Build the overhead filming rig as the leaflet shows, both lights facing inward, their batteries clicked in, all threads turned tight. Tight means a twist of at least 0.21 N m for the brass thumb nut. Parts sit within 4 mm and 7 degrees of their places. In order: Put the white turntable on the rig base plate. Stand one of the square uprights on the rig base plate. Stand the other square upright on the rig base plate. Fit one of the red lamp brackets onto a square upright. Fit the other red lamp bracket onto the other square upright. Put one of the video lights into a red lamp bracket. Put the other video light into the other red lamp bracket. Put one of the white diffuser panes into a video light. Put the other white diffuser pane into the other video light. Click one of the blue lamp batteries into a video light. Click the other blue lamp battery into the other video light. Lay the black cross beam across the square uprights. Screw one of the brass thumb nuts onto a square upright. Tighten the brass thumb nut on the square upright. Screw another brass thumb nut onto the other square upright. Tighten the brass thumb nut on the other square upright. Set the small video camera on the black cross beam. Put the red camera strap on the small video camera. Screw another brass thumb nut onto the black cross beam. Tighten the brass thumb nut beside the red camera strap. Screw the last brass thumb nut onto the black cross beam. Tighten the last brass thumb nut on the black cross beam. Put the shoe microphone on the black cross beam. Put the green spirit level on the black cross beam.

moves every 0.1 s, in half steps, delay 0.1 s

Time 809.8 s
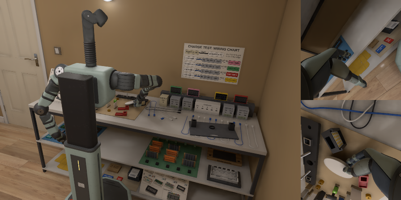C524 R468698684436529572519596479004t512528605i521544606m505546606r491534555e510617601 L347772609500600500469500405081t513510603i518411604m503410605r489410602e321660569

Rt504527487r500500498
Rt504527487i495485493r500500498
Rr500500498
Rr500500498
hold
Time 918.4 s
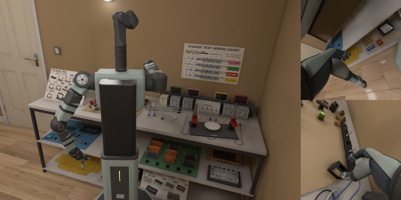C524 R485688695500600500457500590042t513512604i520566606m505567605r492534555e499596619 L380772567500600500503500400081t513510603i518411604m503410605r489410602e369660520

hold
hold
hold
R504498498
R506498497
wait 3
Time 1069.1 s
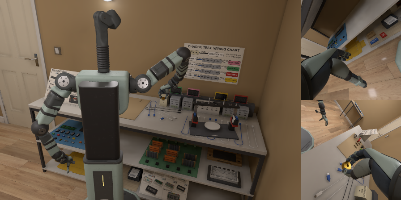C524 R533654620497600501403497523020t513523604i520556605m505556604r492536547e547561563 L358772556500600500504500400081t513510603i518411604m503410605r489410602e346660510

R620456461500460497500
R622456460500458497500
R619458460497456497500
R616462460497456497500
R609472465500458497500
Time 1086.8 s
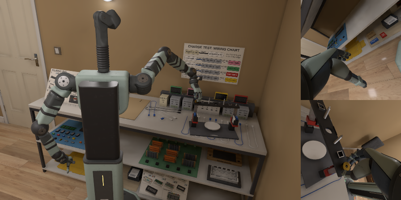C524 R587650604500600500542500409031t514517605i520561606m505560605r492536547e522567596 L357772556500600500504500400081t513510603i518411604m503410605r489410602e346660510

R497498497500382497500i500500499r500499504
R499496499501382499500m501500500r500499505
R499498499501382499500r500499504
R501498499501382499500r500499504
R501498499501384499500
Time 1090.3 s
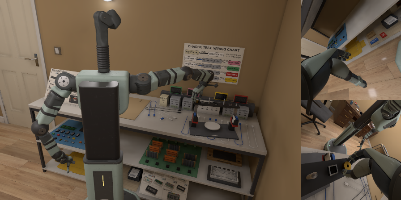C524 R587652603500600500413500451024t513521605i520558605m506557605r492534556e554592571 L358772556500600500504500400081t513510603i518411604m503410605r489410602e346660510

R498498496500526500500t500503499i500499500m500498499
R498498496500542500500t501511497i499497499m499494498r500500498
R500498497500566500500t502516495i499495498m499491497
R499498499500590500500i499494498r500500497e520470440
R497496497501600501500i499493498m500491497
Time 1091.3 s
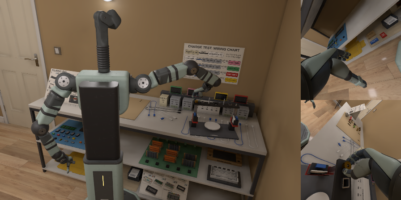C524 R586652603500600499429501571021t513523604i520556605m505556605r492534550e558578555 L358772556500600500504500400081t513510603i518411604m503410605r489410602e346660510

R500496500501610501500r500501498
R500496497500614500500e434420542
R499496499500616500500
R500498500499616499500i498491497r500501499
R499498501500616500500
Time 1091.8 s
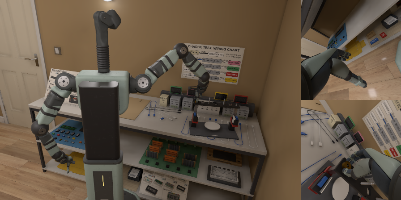C524 R587652603499600500524501597020t513523604i520556605m505556605r492535548e542556565 L358772556500600500504500400081t513510603i518411604m503410605r489410602e346660510

R499498499500614500500t502517494m500490496
R499498499500614500500t502515496i499493499m500492497r499501499
R499498501500614500500t503517495i499492498m499491496
R499498501500616500500t503519494m499490496
R500498500500616500500t503520493i498491497m500489496
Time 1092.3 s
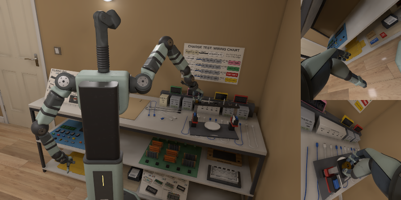C524 R586652603499600500596501528021t513523604i520556605m505556605r491536547e522549580 L357772556500600500504500400081t513510603i518411604m503410605r489410602e346660510

R500498500500616500500t502520493
R501498499500616500500m500490496
R501498499499618501500
R500498497499618501500
R499498499500618503500
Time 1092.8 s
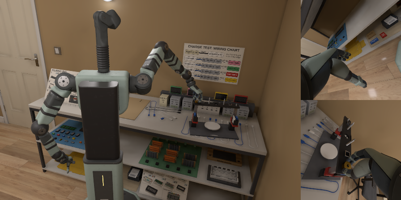C524 R587652603500600500572500430020t513523604i519556605m505556605r491536547e516558593 L357772556500600500504500400081t513510603i518411604m503410605r489410602e346660510

R499498499501616501500
R499498499501616501500
R499498499500616503500
R499498499502616504500
R498498496501616501500e572576463
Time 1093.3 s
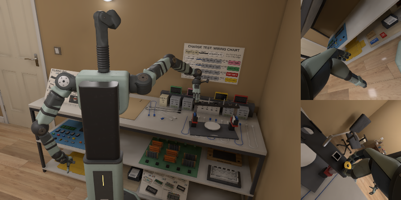C524 R586652604501600499474500403020t513523604i519556605m505556605r491536547e530578595 L358772556500600500504500400081t513510603i518411604m503410605r489410602e346660510

R498496496501610501500e566550452
R498496496501574501500
R498496496501530501500t501517495i499491498
Rt501515496i499493498m500491497
Rt501513496m500492497
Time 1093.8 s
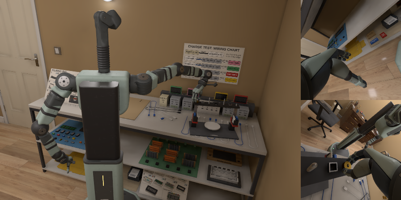C524 R587652604500600500421500438021t513523604i520556605m505556605r491536547e543590588 L358772556500600500504500400081t513510603i518411604m503410605r489410602e346660509

hold
Rt501514496i499494498
Rt501512497i499495499m500494498
R499496499500494500500t500505499i500498500m500497499
R499496499500484500500t500499500i500500501m500501500
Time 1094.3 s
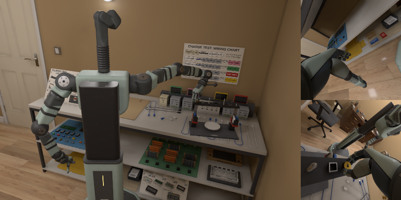C524 R587652604500600500422500438021t513523604i520557605m506556605r491536547e543590588 L358772556500600500504500400081t513510603i518411604m503410605r489410602e346660510

R497494497500448500500i500500499
R497492497501408499500i500500499
R496488499501388499500t500499500i500501500m500501500
R496488499499382499500t500498500i500503500m500502500
R499490499499382499500t500497500i500503500m500503500
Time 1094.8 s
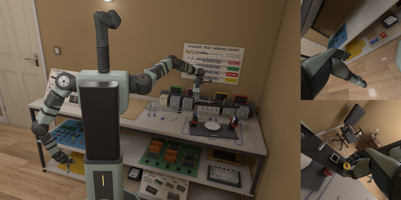C524 R586651604500600500478500402025t514521604i520558605m505558606r491536547e533580594 L358772556500600500504500400081t513510603i518411604m503410605r489410602e346660510

R500494497500382497500i500502500r500499501e421422509
R500496497501382499500t499498500i500500501r500499504
R497498497501380499500t499499500
R497498497501382499500t499500500r501499505
R499498499501382499500r501499504e467458483
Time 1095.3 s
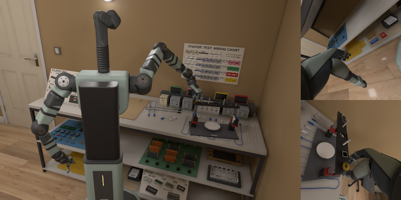C524 R586650603500600500577500436030t513518604i520560606m506561606r491535550e514560595 L357772556500600500504500400081t513510603i518411604m503410605r489410602e346660510

R501498499500384497500r500499504
R501500499501382499500
R501500499501384499500
R501498499501386499500r500500501
R503498497501386499500
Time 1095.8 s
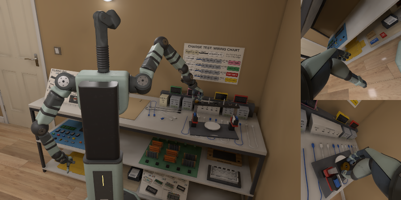C524 R586650604500600500593500537030t513518604i520560606m506561606r491534555e515551586 L357772556500600500504500400081t513510603i518411604m503410605r489410602e346660510

R503498497501384499500
R501500499501380499500
R501500499500380500500
R501500499500380500500
R500500497500380500500
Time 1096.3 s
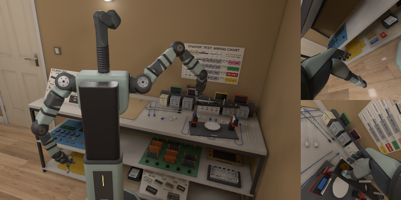C524 R586650604500600500513500599030t513518604i520560606m506561606r491534556e538554570 L358772556500600500504500400081t513510603i518411604m503410605r489410602e346660510

R498500496500388500500
R498500496500400500500
R497500497500408500500
R498502496500418497500e547598459
R504502496501426496500e527570471
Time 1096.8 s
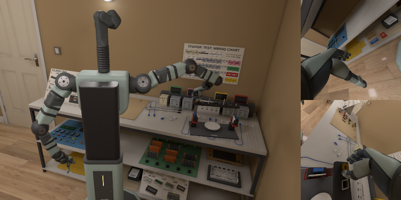C524 R586650604500600500427500568030t513518604i520560606m506561606r491534556e556577559 L358772556500600500504500400081t513510603i518411604m503410605r489410602e346660510

R501498496500428497500e511540494
R496498496497420500500
R494500497499410499500
R496504499500402500500
R496504502500392500500
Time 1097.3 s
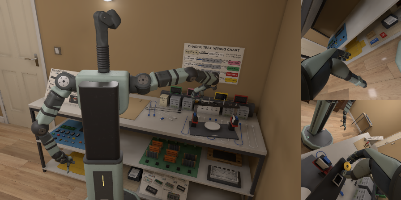C524 R587651603500600500400500500030t513518604i520560606m506561606r491534556e559590560 L358772556500600500504500400081t513510603i518411604m503410605r489410602e346660510

R496504502500406500500e474506560
R496502502500448500500
hold
R500498494501498499500
hold
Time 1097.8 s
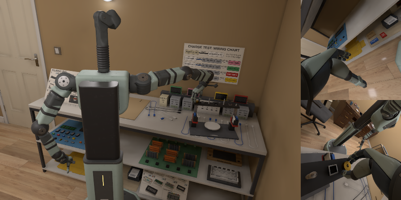C524 R586652603500600500414500450030t513518604i520560606m506561606r491534556e554592572 L358772556500600500504500400081t513510603i518411604m503410605r489410602e346660510

R499498499
Rt500503500i500495500m500496500
R496498499500502500500t500505500i500493500m500494500
R497498497500504500500t500505500i500495499m500494500
R498498496500508500500t500502499i500496499m500498499
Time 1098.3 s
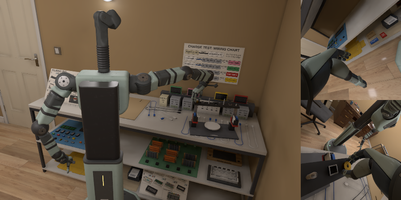C524 R586652603500600500413500450024t513520605i520556606m506557606r491534556e554592572 L358772556500600500504500400081t513510603i518411604m503410605r489410602e346660510

R500498497500518500500t501511497i499493498m500496498r500500498
R499498499500532500500t502519494i499490497m499493496
R497496497500554500500t503521493i498488496m499491496r500500497
R497496497501580499500t503515496i499492497m500493497
R499496499501596499500t503513497m500494498r500500498
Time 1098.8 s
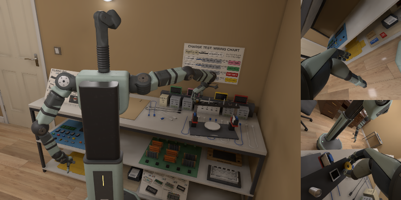C524 R587652603500600499402500480021t512522604i520554605m505556605r491534553e556591568 L358772556500600500504500400081t513510603i518411604m503410605r489410602e346660510

R499496499501602501500t503515496i498491498m500493498r500500498
R499498499501602501500t503518495i498490497m499492497r500500498e505462453
R496498499501600501500t503520494i498489497m499490497r500500498e492446485
R494496500501596501500i498488496r500501498
R496496502500600503500r500501498
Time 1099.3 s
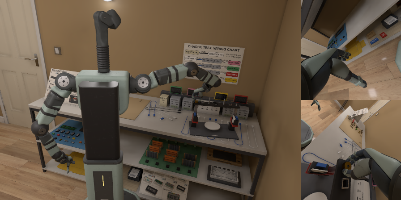C524 R586653603500600500425501566020t512522604i520555605m505556605r491534550e558581556 L358772556500600500504500400081t513510603i518411604m503410605r489410602e346660510

R500494500501608501500m500491496r500501498
R500494497501614499500
R500496497501614499500e431426542
R499496499500614500500
R500496500500614500500
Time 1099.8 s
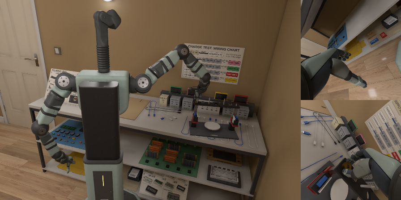C524 R586652603500600500515500599020t512522604i520554605m505556605r491535548e544557564 L358772556500600500504500400081t513510603i518411604m503410605r489410602e346660510

R499496501500614500500t503518494i498490497m500492497r500501499
R497496500500614500500t503514496i499492498m500494498
R497498500500616500500t503515496
R500498500500616500500t503517495i499490497m499492497
R500496500500614500500t503519494i498489496m499491496
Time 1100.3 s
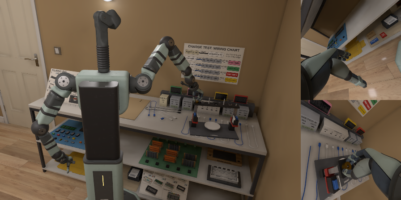C524 R586652603499600500593501536021t512522604i520555606m506556605r491536547e523549580 L358772556500600500504500400081t513510603i518411604m503410605r489410602e346660510

R500498500500616500500t503520493
R500498500500618500500
R499496499500616500500
R499496499500616500500
R500496497500618500500
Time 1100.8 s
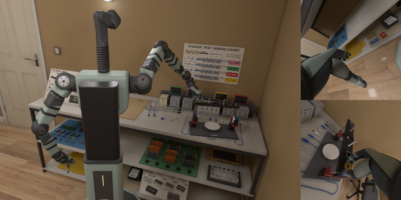C524 R586652604500600500578500437020t512522604i520555605m505556605r491536547e516557592 L358772556500600500504500400081t513510603i518411604m503410605r489410602e346660510

R500496497501616501500
R499498499501616501500
R499496499500616503500
R497496497500614503500
R497496497501614501500e567580472
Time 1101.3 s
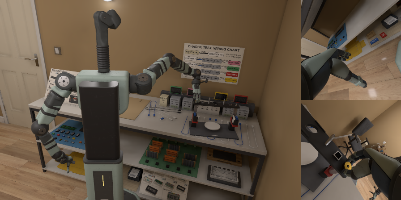C524 R587652604500600500482500402020t512523604i520555605m505556605r491536547e529577596 L358772556500600500504500400081t513510603i518411604m503410605r489410602e346660510

R497496497501614501500e568562456
R498496496501590501500
R498494496501544501500
R497494497500512500500t503516495i498490497m500492497
Rt503513497i499491498m500493498
